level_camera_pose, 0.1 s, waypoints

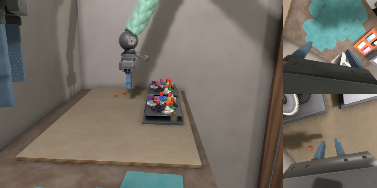R -58 267 1142, 0 100 -1, -8 -1 -100, 31. L -149 59 275, 0 100 0, 34 0 -94, 110. Base. Camera 1153, 0 26 97, 100 0 0
R485567536500600499492499400031 L463515319500600500534500406110 B500500500

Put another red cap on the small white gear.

R476569545499600500491500400031
